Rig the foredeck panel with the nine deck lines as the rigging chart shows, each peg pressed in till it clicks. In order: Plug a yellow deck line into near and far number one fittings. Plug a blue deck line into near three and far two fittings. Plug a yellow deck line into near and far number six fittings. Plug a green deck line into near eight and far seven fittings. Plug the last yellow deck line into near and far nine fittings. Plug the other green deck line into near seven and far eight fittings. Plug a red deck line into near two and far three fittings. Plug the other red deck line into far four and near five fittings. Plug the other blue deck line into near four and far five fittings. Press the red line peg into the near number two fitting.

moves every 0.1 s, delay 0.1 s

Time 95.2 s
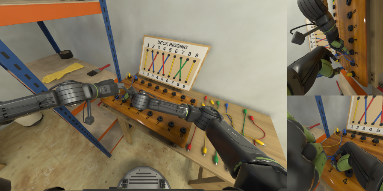C546 R471612356435574520524496597001t517535623i516559625m507544565r490541558l479540553e569594305 L457592346477568570405501467015t515474624i515432626m506457574r490460566l479461559e376562277 E500546

R500511499499486499500m500501498r499501499l500501499e513492501
R500512498499485499500
R500512498498484498500
R500512497498484498500
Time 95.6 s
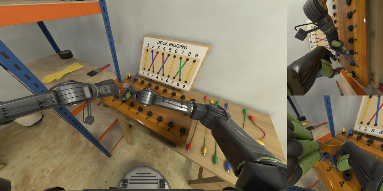C546 R470613357432573508506495600001t519536623i516559625m507544563r490542556l478541551e574591305 L456593346477568570405501468015t515474624i515432626m506457574r490460566l479461559e376562277 E500546

R500512497498488499500
R501512496
hold
hold
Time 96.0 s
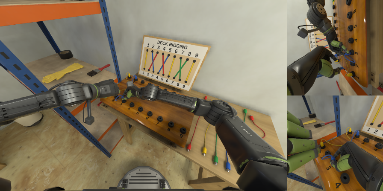C546 R470613357432573496489495599001t519536623i516559625m507545562r490542556l478541551e577587306 L456593346477568570405501467015t515474624i515432626m506457574r490460566l479461559e375562277 E500546

R501510495498503498500
R502508495497507497500
R501507495497511498500
R501508495498514499500
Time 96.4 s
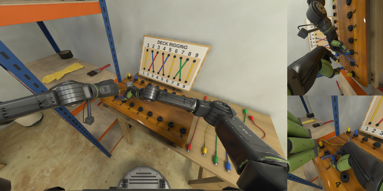C546 R471613356433574499494496600001t518536623i516559625m507545562r490542556l478541551e576588305 L456593346477568570405501467015t515474624i515432626m506457574r490460566l479461559e376562277 E500546

R501508495499515499500
R501508496499515499500e486511498
R501509496498515499500e485509499
R501509497498515499500t504533483r500501499e485509498
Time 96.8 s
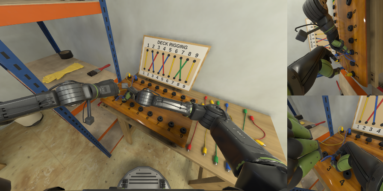C546 R471614356434574513515496599001t517536623i516559625m507545562r490542556l478541551e572592305 L456592346477568570405501467015t515474624i515432626m506457574r490460566l479461559e376562277 E500546

hold
R502509499499504499500
R502509499
hold
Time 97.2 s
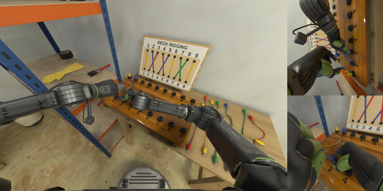C546 R471614356436574521527496596001t516535623i516559625m507545562r490543556l478541551e568594305 L456593346477568570405501467015t515474624i515432626m506457574r490460566l479461559e376562277 E500546

R502508499t504526488i505473487
R501503499t501509497i501490497
R501499499t500499500i500501500 L501498500
R501498499t500497500i500503500
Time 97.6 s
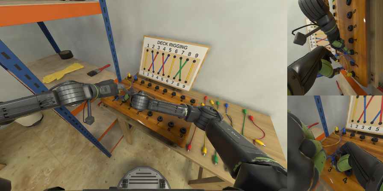C546 R471614356437575521528497596003t516534623i516560625m507545562r490543556l478541551e568594305 L457593346477568570405501467015t515474624i515432626m506457574r490460566l479461559e376562277 E500546

R501498499t500496500i500505500 L501497498
R503494498t500493500i500508500m500499505r500499504l500500503 L502495496
R506490497501499499500t499493501i499506500m500499506l500499503 L502492496499500500500
R511484496501498498500t499496501i499503500m499500506r500498507l501498506 L503489494498501500500
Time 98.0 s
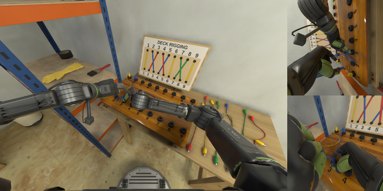C547 R472612355437575521528497596012t516528623i516567625m507544565r490542558l478541553e568594305 L457592345477568570405501467015t515474624i515432626m506457574r490460566l479461559e376561277 E500546

R515479496501497498500m499500506r500500504 L503486493497501500500
R516477495502497498500m500500502r500500504l500500503e514485504 L503484492497501500500
R515478495502497497500m500500502r500500502l500500502e513484504 L504485492497501500500
R511483495m500500502r500500502e509488503 L503488493498501500500
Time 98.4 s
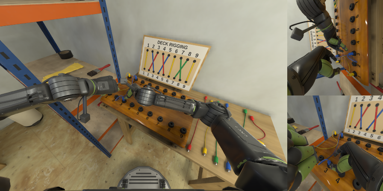C546 R477604354439577520524494597015t515525624i515568625m506543571r490541564l478540558e573589306 L458586343478571567405500469015t515474624i515432626m506457574r490460566l479461559e376558277 E500546

R507488497501499499500 L502491495498501501500
R504494499m500500502r500499501l501500501
R502497499m500500502r500499501 L501498499500500500500
hold
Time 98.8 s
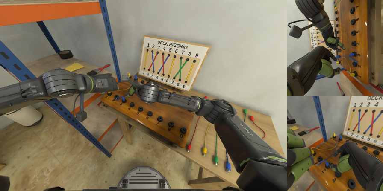C546 R480600353440578520523492597015t515525624i515568625m506543573r490541565l479539559e576585307 L458583341478572566405498470015t515474624i515432626m506457574r490460566l479461559e376556278 E500546

R501499499
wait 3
R501500499
hold
hold
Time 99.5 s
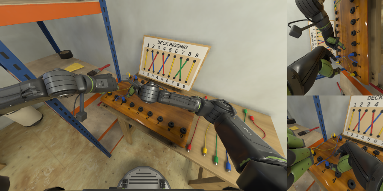C546 R480600353440578520523493597015t515525624i515568625m506543574r490540566l479539560e576585306 L458583341478572566405499470015t515474624i515432626m506457574r490460566l479461559e376557278 E500546

hold
B498497499
B493488496
L503498498 B487475492
B480462488
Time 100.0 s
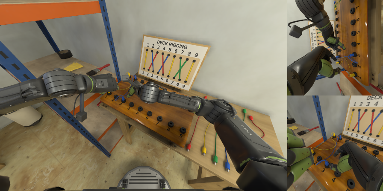C547 R480600352441578520523493597015t515525624i515568625m506543574r490540566l479539560e577585305 L458584341479572566405499470015t515474624i515432626m506457574r490460566l479461559e378556277 E500546

B475453486
B472449485
B472449484
B475454485
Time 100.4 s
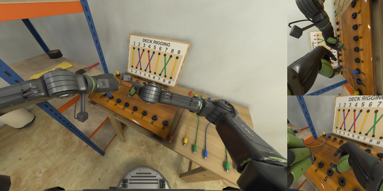C547 R481600352440578520523493597015t515525624i515568625m506543574r490540566l479539560e576585306 L459583341478572566405498470015t515474624i515432626m506457574r490460566l479461559e376556278 E500546

B479462488
B485472491
B492485495
hold
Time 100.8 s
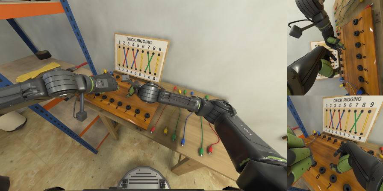C546 R479600353440577520523493597015t515525624i515568625m506543574r490540566l479539560e574585307 L458583342478572566405498470015t515474624i515432626m506457574r490460566l479461559e375557279 E500546

hold
hold
hold
hold
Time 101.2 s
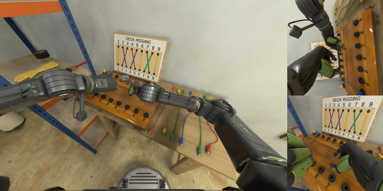C547 R480600353441578520523493597015t515525624i515568625m506543574r490540566l479539560e576585306 L458584342478572566405499470015t515474624i515432626m506457574r490460566l479461559e377557277 E500546

hold
hold
hold
hold
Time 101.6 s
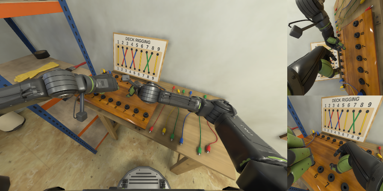C546 R480600353440578520523493597015t515525624i515568625m506543574r490540566l479539560e575585307 L458583341478572566405499470015t515474624i515432626m506457574r490460566l479461559e376556278 E500546

R504498500501499499500 L504498498498501500500
R508496500502497497500 L508497496496502500500
R513494500504494495500 L513496495492503501500
R516493500506492493500 L517495495489504501500
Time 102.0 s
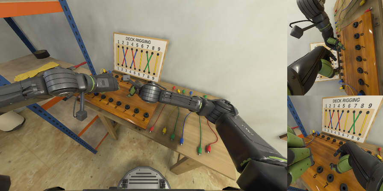C546 R481600353442579520521491597015t515525624i515568625m506543574r490540566l479539560e577585306 L460583341479574564404498471015t515474624i515432626m506457574r490460566l479461559e377556279 E500546

R520491501508490491500 L521494494486505501500
R523490502508489490500 L524494492484506501500
R524490502509488489500 L525494491483507501500
R524490501509488489500 L525494492483507501500
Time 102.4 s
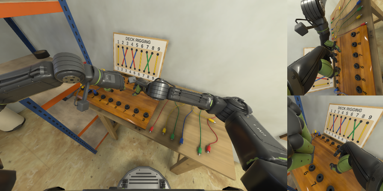C547 R489597354449584520505479598015t515525624i515568625m506543574r490540566l479539560e586579305 L468582338482585549402491480015t515474624i515432626m506457574r490460566l479461559e384552288 E500546

R524489501509488489500e524480492 L525494492483507501500
R524490502508488489500 L525494492483506501500
R523490501508488489500 L524494492483506501500
R523490501509488489500 L524494492483507501500
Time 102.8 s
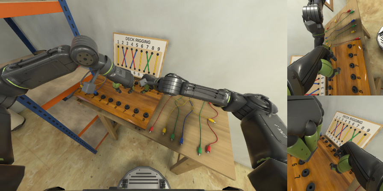C547 R500593355460589523483468593015t515525624i515568625m506543574r490540566l479539560e596572301 L478580334485595527401486493015t515474624i515432626m506457574r490460566l479461559e394549298 E500546

R523490502509488489500 L524495492483507501500
R523491502509488489500 L524496492483506501500e531495518
R523494503509488489500 L524500492484506501500
R524498505508488489500 L522504492486505501500
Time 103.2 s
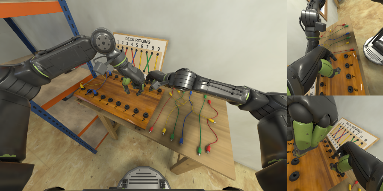C547 R510589356471591528461462584015t515525624i515568625m506543574r490540566l479539560e605565295 L489578330484599503401484507015t515474624i515432626m506457574r490460566l479461559e406548306 E500546

R524504509508489488500 L520510492487505501500
R523508511509489488500 L518513492489504501500
R523512512509488489500 L517517492490504500500
R524513514508488489500 L517519492490504500500
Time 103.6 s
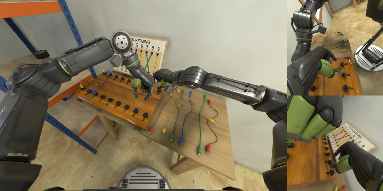C547 R521590360481592536441461570015t515525624i515568625m506543574r490540566l479539560e611561290 L497582326482597485403485517015t515474624i515432626m506457574r490460566l479461559e417551312 E500546

R524514514508488488500 L517519492490504500500
R524514514509488488500 L517519492491503500500
R524514514509488488500 L517520492491503501500
R524514514509488488500 L517520492491504501500
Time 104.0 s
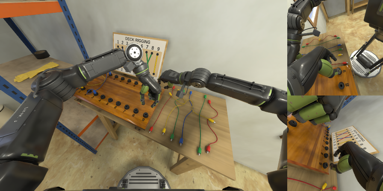C547 R532596366490589544423465553015t515525624i515568625m506543574r490540566l479539560e614559286 L505591322481594472404488525015t515474624i515432626m506457574r490460566l479461559e426557314 E500546

R524514514509488488500 L517520492491504500500
R524514514509488488500 L516520492491503500500e522513502
R524514513509488488500 L516519491490503500500
R524515513508488488500 L516519492490504500500
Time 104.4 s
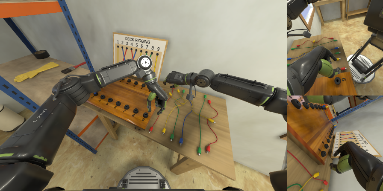C547 R543603373496584554410474535015t515525624i515568625m506543574r490540566l479539560e616558284 L513600319477589460406490532015t515474624i515432626m506457574r490460566l479461559e436564315 E500546

R525516514508488489500 L516521492491504500500
R526517514508488489500 L515522493491504501500
R529521515508490490500 L513524494491504501500e528513496
R531523515507491491500 L512525495492503500500e528507497
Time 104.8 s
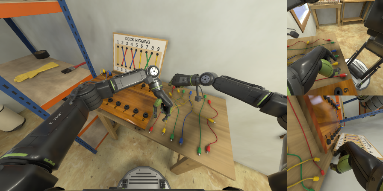C547 R555610380500578563402487516015t515525624i515568625m506543574r490540566l479539560e615564284 L520609315474582448408495539015t515474624i515432626m506457574r490460566l479461559e447571315 E500546

R530523514506492492500 L509524497493502500500
R526520512505493494500 L506521498494502500500
R519516508504495495500 L503515498495502500500
R512509505 L502509498
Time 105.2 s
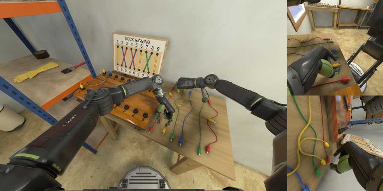C547 R568619387500572569400497504015t515525624i515568625m506543574r490540566l479539560e613573284 L524619314471575440410499543015t515474624i515432626m506457574r490460566l479461559e457576312 E500546

R504503502501499498500 L501503498499501500500
hold
R499498499
hold
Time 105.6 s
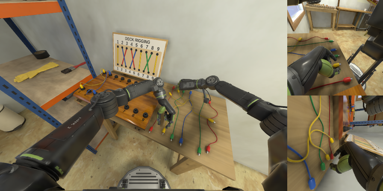C547 R572622388501571570400500501015t515525624i515568625m506543574r490540566l479539560e612575285 L525622314470573438410500544015t515474624i515432626m506457574r490460566l479461559e461578311 E500546

hold
hold
R498498499 L498499499
R497497499 L497499499
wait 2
